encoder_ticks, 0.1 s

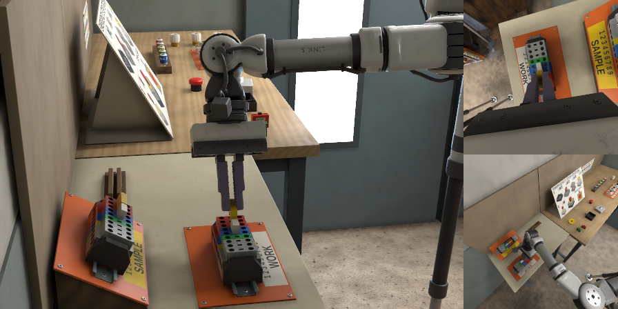R joints -72 100 96 80 107 91 -102, 733 422 87, -3 47 -88, 100 8 0, 9. Torso joints 686. Base. Camera 811 1336 539, -8 -92 -38, -100 8 1
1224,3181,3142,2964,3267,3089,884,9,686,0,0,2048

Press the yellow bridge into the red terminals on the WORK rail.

1227,3164,3153,2952,3268,3077,888,0,684,0,0,2048
